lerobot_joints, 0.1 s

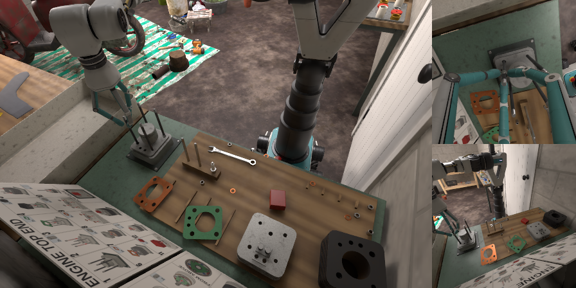R joints 77 85 -68 112 90 -95 -98, 464 -523 156, 0 0 -100, -56 83 0, 15, tips 0 -14 200, 12 7 199, -12 7 199. Torso joints 316. Base. Camera 846 -64 662, -57 -25 -78, -32 94 -7
{"j1.pos": 77.0, "j2.pos": 85.4, "j3.pos": -68.3, "j4.pos": 111.6, "j5.pos": 90.5, "j6.pos": -95.2, "j7.pos": -98.4, "grip.pos": 9, "thumb_x.pos": 0.0, "thumb_y.pos": -14.2, "thumb_z.pos": 199.7, "index_x.pos": 11.9, "index_y.pos": 6.8, "index_z.pos": 199.2, "middle_x.pos": -12.2, "middle_y.pos": 6.7, "middle_z.pos": 199.1, "t1.pos": 315.8, "forward.pos": 0.0, "left.pos": 0.0, "turn_left.pos": 0.0}

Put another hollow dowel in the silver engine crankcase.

{"j1.pos": 77.0, "j2.pos": 85.4, "j3.pos": -68.3, "j4.pos": 111.5, "j5.pos": 90.5, "j6.pos": -95.2, "j7.pos": -98.4, "grip.pos": 3, "thumb_x.pos": 0.0, "thumb_y.pos": -8.9, "thumb_z.pos": 199.6, "index_x.pos": 8.0, "index_y.pos": 4.8, "index_z.pos": 199.2, "middle_x.pos": -8.3, "middle_y.pos": 4.7, "middle_z.pos": 199.1, "t1.pos": 315.8, "forward.pos": 0.0, "left.pos": -0.1, "turn_left.pos": 0.0}
